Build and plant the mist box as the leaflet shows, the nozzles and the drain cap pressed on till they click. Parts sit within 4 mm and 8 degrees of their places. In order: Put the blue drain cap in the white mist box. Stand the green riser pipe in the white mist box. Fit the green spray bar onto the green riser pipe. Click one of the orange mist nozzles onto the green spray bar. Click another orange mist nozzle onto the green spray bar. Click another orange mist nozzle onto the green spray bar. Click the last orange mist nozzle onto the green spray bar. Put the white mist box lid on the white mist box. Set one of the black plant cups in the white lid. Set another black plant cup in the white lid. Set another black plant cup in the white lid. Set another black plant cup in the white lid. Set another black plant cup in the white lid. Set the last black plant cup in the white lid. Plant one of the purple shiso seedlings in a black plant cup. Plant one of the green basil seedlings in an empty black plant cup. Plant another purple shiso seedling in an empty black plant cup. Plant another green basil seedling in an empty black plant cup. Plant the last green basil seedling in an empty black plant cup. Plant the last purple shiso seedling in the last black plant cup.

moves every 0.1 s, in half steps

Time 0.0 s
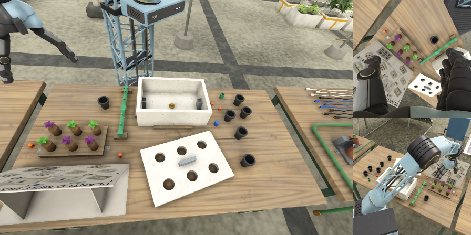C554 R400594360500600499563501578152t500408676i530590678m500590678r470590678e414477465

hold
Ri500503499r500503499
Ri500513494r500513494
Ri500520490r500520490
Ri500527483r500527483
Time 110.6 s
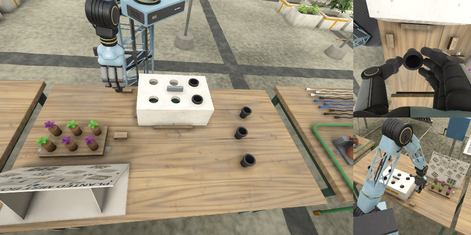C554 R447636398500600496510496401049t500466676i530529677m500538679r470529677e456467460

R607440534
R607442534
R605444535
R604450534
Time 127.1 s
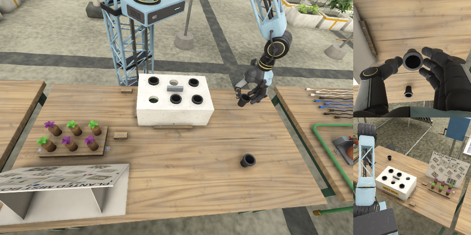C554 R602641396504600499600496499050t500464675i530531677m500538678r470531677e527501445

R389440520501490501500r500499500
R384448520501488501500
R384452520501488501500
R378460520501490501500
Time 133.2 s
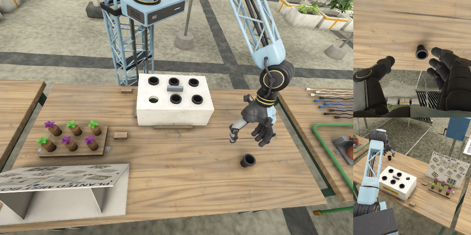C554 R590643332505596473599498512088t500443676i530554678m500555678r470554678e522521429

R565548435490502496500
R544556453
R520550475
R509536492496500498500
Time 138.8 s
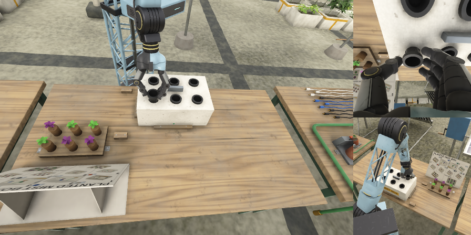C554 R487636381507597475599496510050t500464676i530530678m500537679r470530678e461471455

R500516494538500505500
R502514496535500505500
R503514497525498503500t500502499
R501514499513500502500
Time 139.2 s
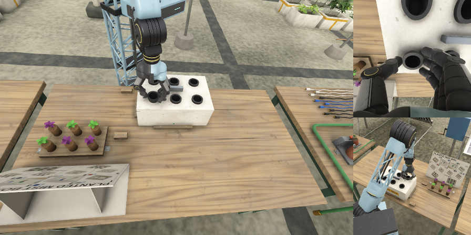C554 R487640381503600498600497509050t500464676i530531678m500537679r470531678e454479445

hold
hold
hold
hold
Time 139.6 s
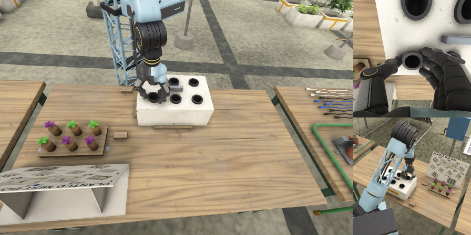C554 R487641381503600500600497509050t500463676i530531678m500537678r470531678e454480444

Rt500502500m500497500
R500498500t500499500m500499500
Ri500501500m500501500r500501500
Rt500499500
Rt500499500i500502500m500501500r500502500
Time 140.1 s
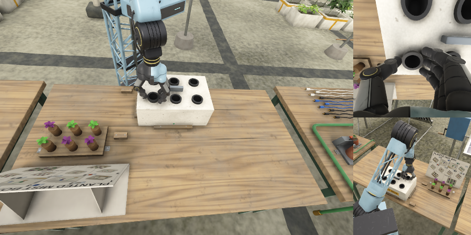C554 R487641381503600500600497509053t500462676i530532678m500538679r470532678e454480444

R500496500t500498500i500502500m500501500r500502500
R499480499t500495500i500506500m500505500r500506500
R494462494t500492500i500511500m500508500r500510500
R471454475500508500500t500490500i500513500m500510499r500513500
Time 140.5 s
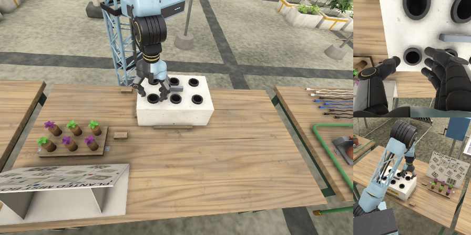C554 R486635380503600500600497508064t500456676i530540678m500544679r470540678e453478446

R445460453501518501500t500493500m500506499
R420478430503526500500m500502500
R410496420500530500500
R403510416500534500500m500499500
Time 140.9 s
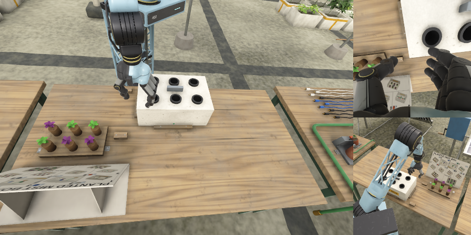C554 R470632366503600500599497490073t500451676i530547678m500548678r470547678e447480445

R404514417500534500500
R404516417499534501500
R404516417499532501500
R404516417499532501500
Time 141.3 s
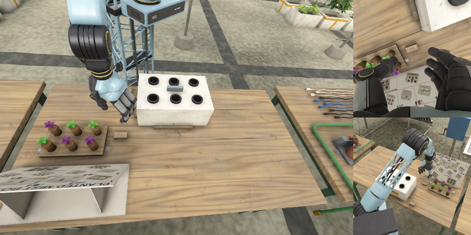C554 R450635349503600500594497466072t500451676i530547678m500547678r470547678e440489438

R404518417499532501500
R406522419499532501500
R411528422497530500500
R429542438497522500500
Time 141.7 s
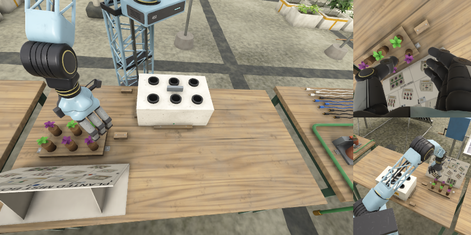C554 R431640333503600499584497447072t500451676i530547678m500547678r470547678e434502429

R451552458499514501500
R478546480
R494532494
R500516500
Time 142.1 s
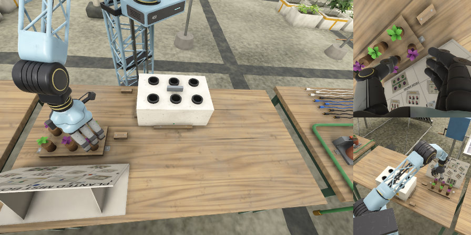C554 R427648329503600499582497443072t500451676i530547678m500547678r470547678e432511423

R501506501
hold
hold
hold
hold
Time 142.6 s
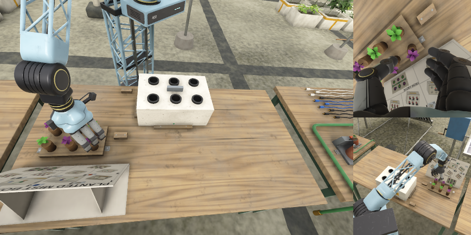C554 R427649329502600499582497443072t500451676i530547678m500547678r470547678e432512423

R503520503t500504500i500497500m500496500r500497500
R503540506t500507500i500493500m500493500r500493500
R503560506t500510500i500490500m500490500r500490500
R503564503t500511500i500489500m500489500r500489500
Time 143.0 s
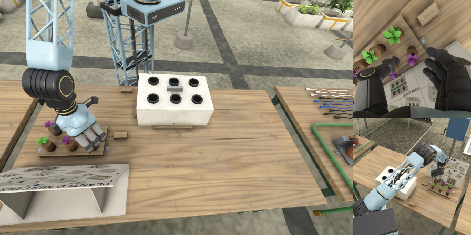C554 R427656329502600499582497443061t500457676i530541678m500541678r470541678e432515421

R503554503t500512500i500488500m500489500r500488500
R501536501t500512500i500488500m500489500r500488500
R500516500t500513500i500488500m500489500r500488500
Rt500502500i500499500m500499500r500499500
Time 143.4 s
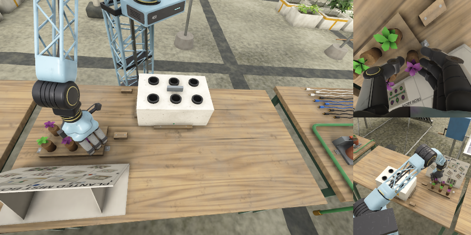C554 R427664330502600499582497443034t500471676i530526678m500527678r470527678e431520419

Rt500504498i500498499m500498499r500498499
Rm500497499
Rt500504499i500498500
R500496500
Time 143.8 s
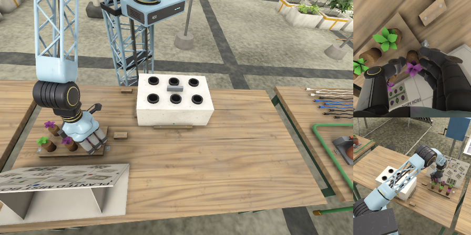C554 R427664330502600499582497443032t500473675i530525677m500528678r470525677e431520419

R500478500m500496499
R504454502
R521424510
R543406522
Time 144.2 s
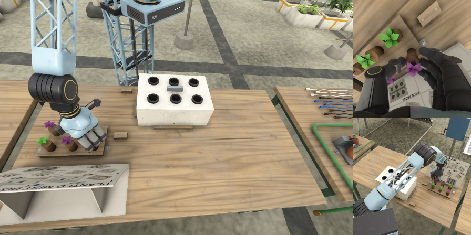C554 R429656330503600498582497443031t500473675i530524678m500528678r470525677e432514422

R570406536
R591420546
R602438552
R608450555e550436538
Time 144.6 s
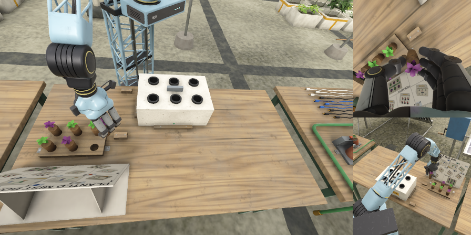C554 R446639338502600498582497444031t500473675i530524678m500528678r470525677e442497430

R610458558
R612460556
R615462556
R613464558
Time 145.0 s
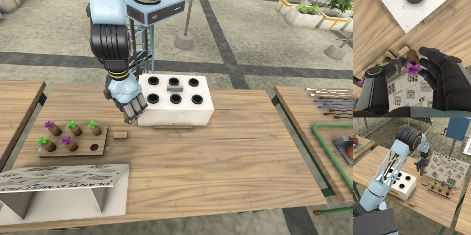C554 R469631350502600498582497443031t500473675i530524678m500528678r470525677e453486438

R613466558
R613466558
R615466556
R612466556
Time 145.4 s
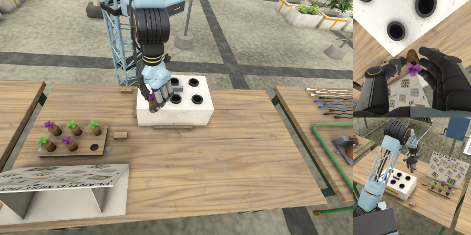C554 R492624362502600498582497443031t500473675i530524678m500528678r470525677e465478446

R612466556
R613464558
R615464556
R612466556
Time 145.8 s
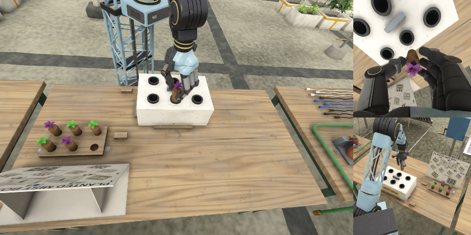C554 R515617373502600498582497443031t500473675i530524678m500528678r470525677e476472454

R610472555e542484529
R606482553e539490521
R585504543e535500508
R559526530500500500500
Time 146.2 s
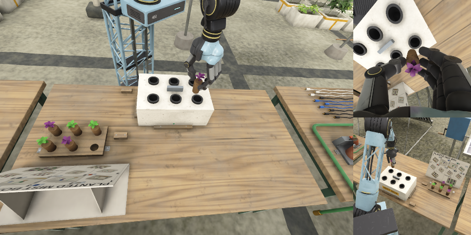C554 R536613384502600498582497444031t500473675i530524678m500528678r470525677e485470458

R528534515
R510530504
R500518500
hold
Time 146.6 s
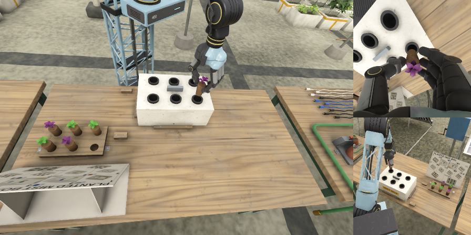C554 R540620385502600498582497443031t500473675i530524678m500528678r470525677e489472456

hold
hold
hold
R501516501499500499500
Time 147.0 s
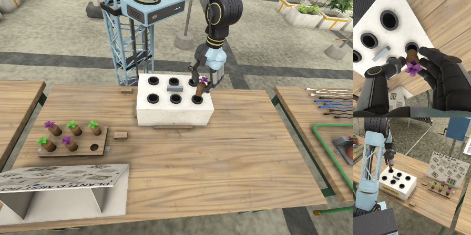C554 R540620385502600498582497443031t500473675i530524678m500528678r470525677e488472456

R501534501
R500550503499500499500
R499554501499500499500
R500556503
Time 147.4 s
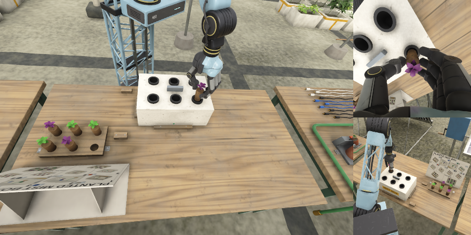C554 R540630386504600497582496443031t500473675i530524678m500528678r470525677e490476452

R500554500
R500546500
R500532500
R499516501
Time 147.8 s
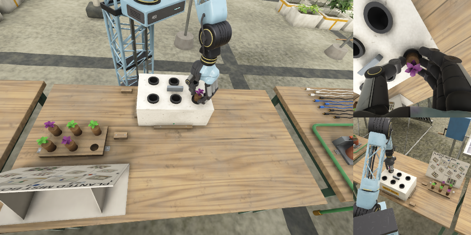C554 R540638386504600497582496443031t500473675i530524678m500528678r470525677e493480447

hold
R500500500
hold
Rt500502500
R500498500t500501500m500499500
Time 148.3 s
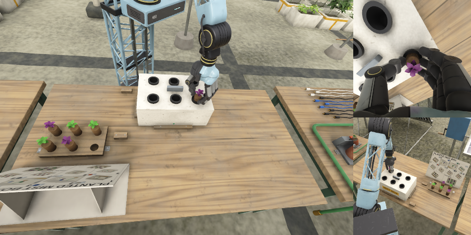C554 R540639386504600497582495443031t500473676i530524678m500528678r470525677e493481447

Rt500499500m500501500
Ri500501500r500501500
Rt500499500i500502500m500501500r500502500
Rt500498500i500503500m500501500
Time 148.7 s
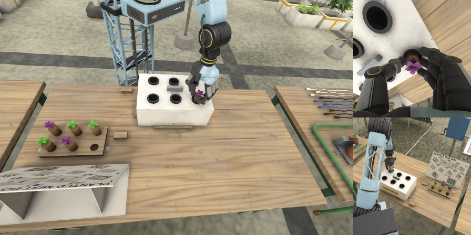C554 R540638386504600497582495443033t500472676i530525678m500529678r470526677e493480447

R500496500t500495500i500506500m500504500r500505500
R500480500t500492500i500509500m500507500r500508501
R499460501t500490500i500511500m500509500r500511501
R497436500t500488500i500511500m500511500r500512501
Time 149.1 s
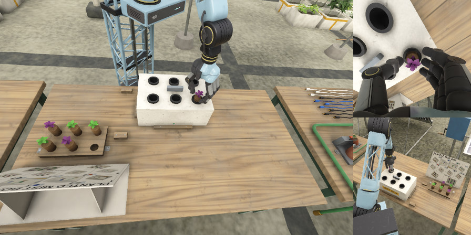C554 R540634386504600497582495443047t500465676i530534678m500535678r470534678e492478449

R487426495t500488500i500511500m500511500r500512500
R454438483t500489500i500510500m500509500r500510500
R417462474
R391490463i500503500
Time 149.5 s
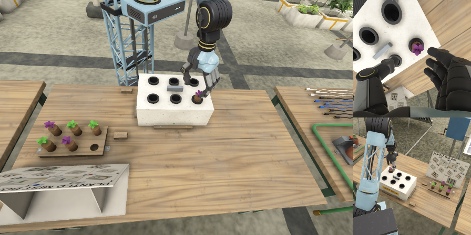C554 R532622383504600497582495443070t500453676i530546678m500546678r470546678e485472455

R382506460
R379516460
R378520459
R378520459e437516474
